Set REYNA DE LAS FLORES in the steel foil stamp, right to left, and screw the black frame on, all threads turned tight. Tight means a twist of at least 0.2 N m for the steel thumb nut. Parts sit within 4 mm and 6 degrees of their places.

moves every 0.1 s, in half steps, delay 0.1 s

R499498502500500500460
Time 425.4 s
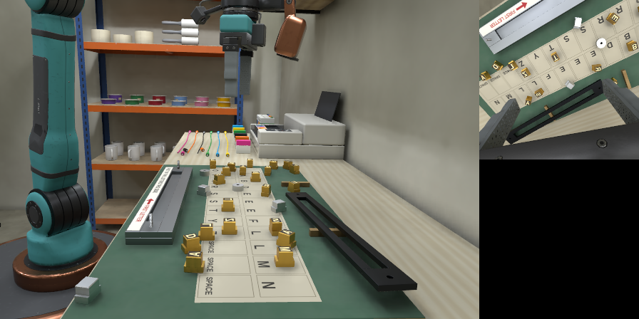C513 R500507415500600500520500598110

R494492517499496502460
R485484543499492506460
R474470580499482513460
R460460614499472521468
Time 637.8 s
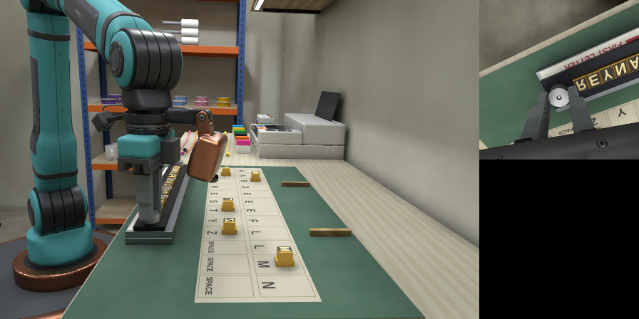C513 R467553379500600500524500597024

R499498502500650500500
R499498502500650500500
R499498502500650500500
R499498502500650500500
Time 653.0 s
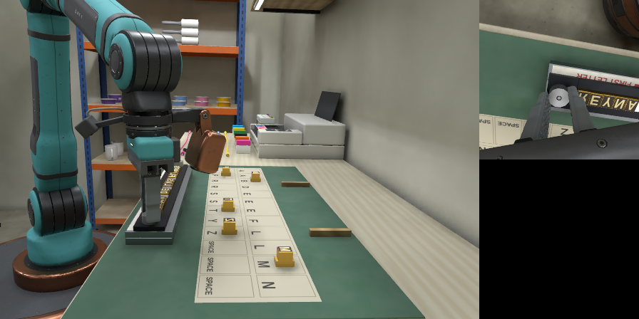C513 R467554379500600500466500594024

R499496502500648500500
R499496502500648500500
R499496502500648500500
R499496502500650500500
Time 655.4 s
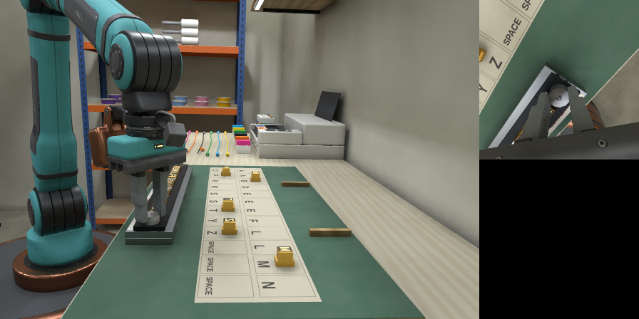C513 R467554379500600500438500422024

hold
hold
R499496502500470500500
R499496502500426500500
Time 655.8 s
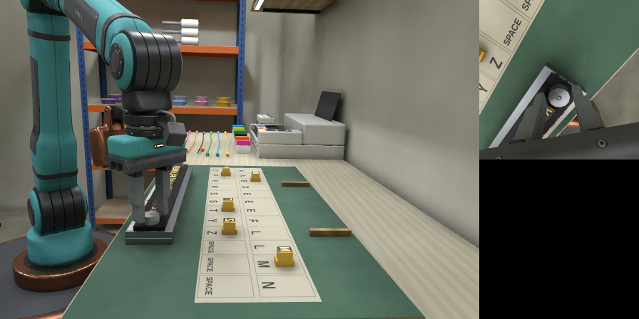C513 R467554379500600500438500421034

R499496502500384500500
R499498502500360500500
R499498502500352500500
R498498503500348500500
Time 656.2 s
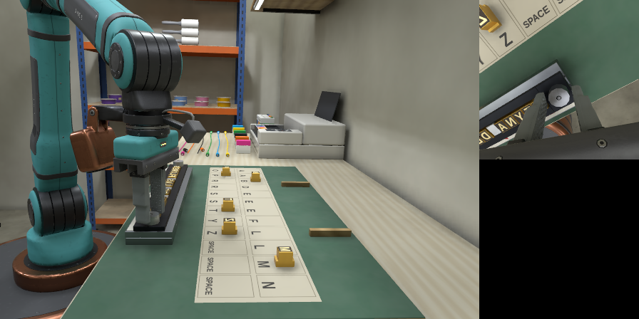C513 R467554379500600500492500400034

R498498503498346499500
R498496503498346499500
R499496502498346499500
R499496502500348500500
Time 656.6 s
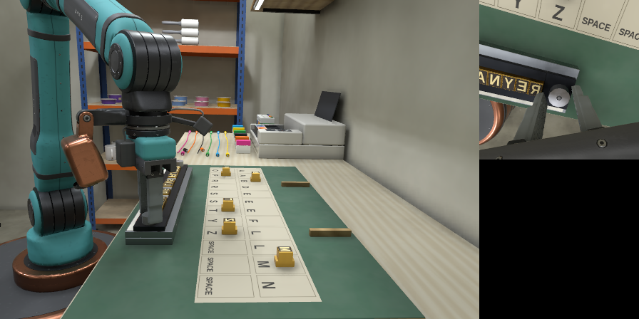C513 R467554379500600500568500427034

R499498502500348500500
R499498502500348500500
R499498502498346499500
R499498502498346499500
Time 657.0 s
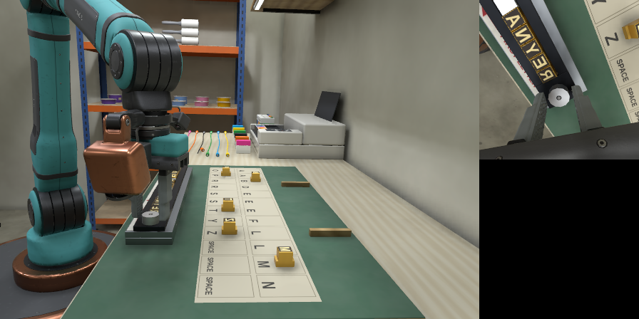C513 R467554379500600500600500490034

R497496501500346500500
R497496501500346500500
R499496502500346500500
R499498502500348500500
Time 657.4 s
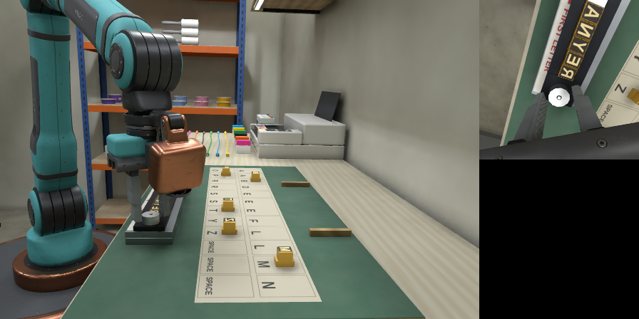C513 R467554379500600500567500575034

R498498503500348500500
R499498502500380500500
R499498502500424500500
hold
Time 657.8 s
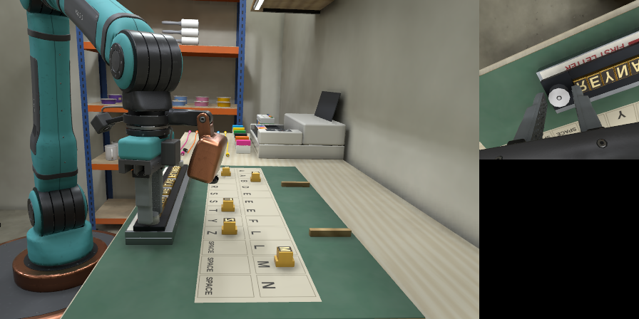C513 R467554379500600500497500600034

hold
hold
hold
R498496503500500500478
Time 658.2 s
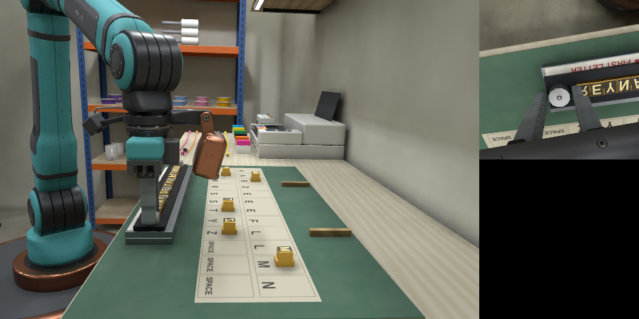C513 R467554379500600500488500599034

hold
hold
hold
R499496502500502500500
R499496502500530500500
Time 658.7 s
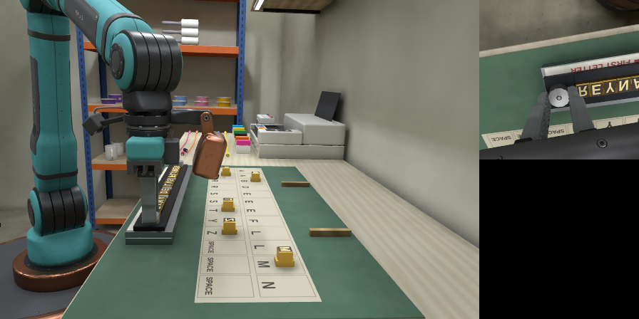C513 R467554379500600500488500599024

R499496502500572500500
R499496502500608500500
R499496502500628500500
R499496502498634499500
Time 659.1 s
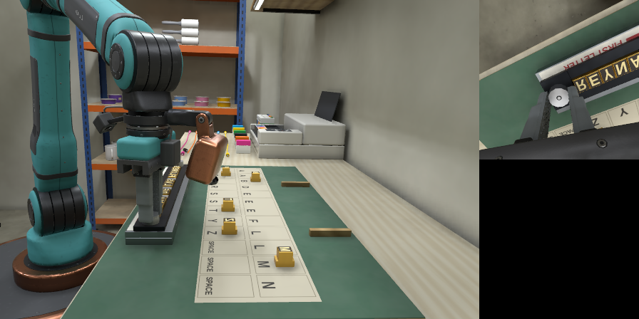C513 R467554379500600500525500597024

R499496502498638499500
R499496502498638499500
R499496502498638499500
R499496502498638499500
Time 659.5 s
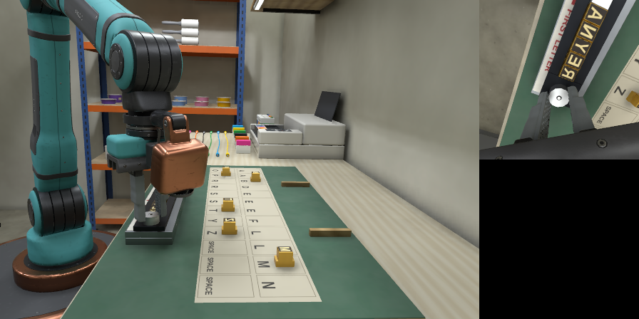C513 R467554379500600500589500547024

R499496502500638500500
R499496502500638500500
R499496502500638500500
R499496502500626500500
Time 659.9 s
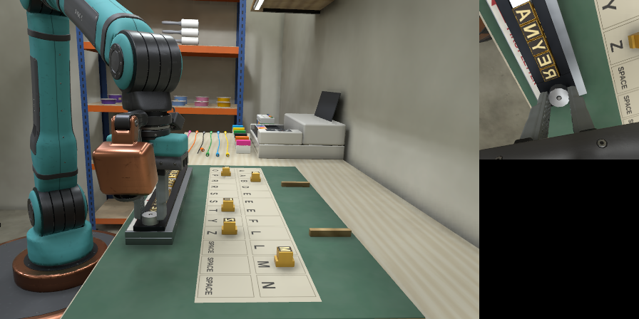C513 R467554379500600500597500474024

R499496502500608500500
R499496502500590500500
R499496502500580500500
R499496502500562500500
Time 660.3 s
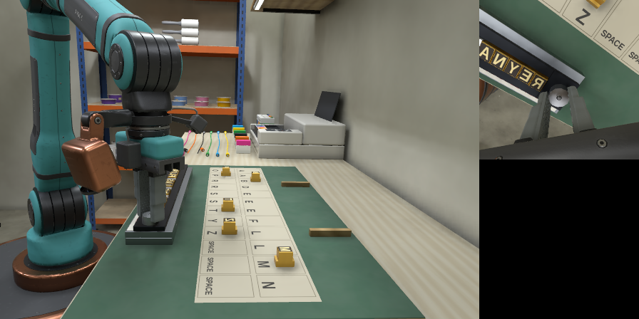C513 R467554379500600500573500431024

hold
hold
hold
hold
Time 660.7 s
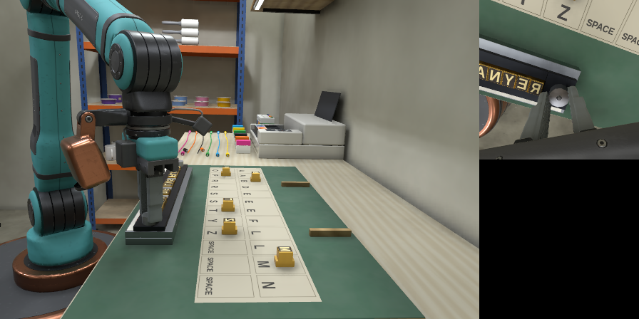C513 R467554379500600500557500418024

hold
R499496502498504499536
hold
hold
R499498502500502500500
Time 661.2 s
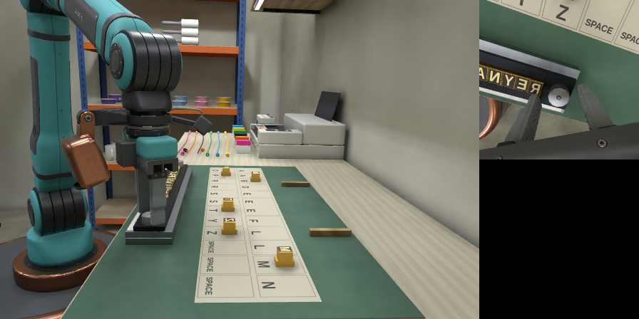C513 R467554379500600500556500417060

R499488502
R499462502
R505428503
R523392505
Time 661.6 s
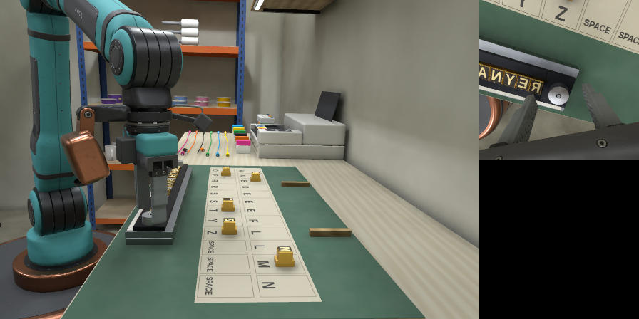C513 R467552379500600500555500417060

R543368506
R564364507
R571376507
R564402507
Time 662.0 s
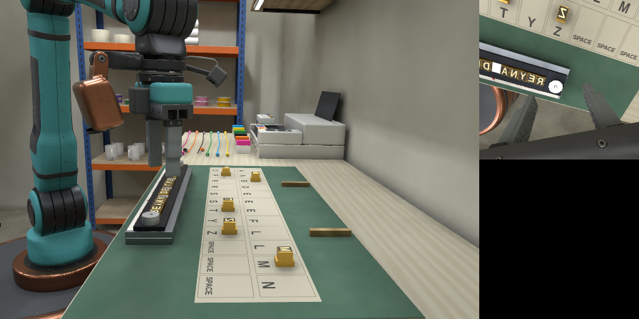C513 R476530380500600500555500417060

R549430505
R528458504
hold
hold
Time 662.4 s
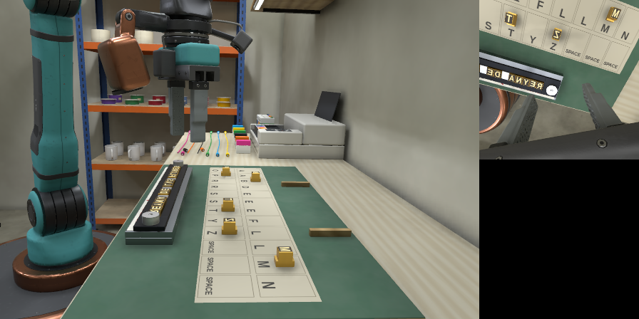C513 R482522380500600500555500417060

hold
hold
hold
hold
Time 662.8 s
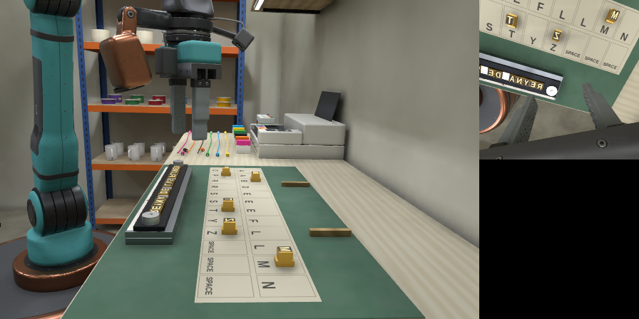C513 R482521380500600500555500417060

hold
hold
hold
hold
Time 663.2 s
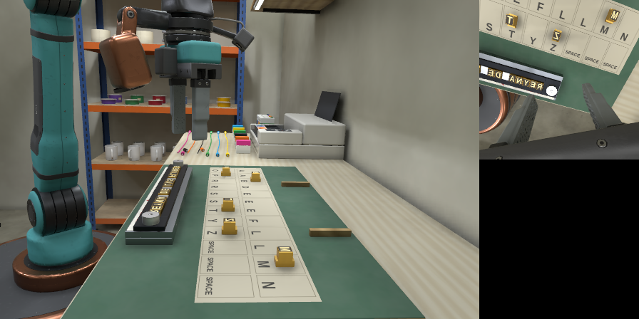C513 R482521380500600500555500417060

done
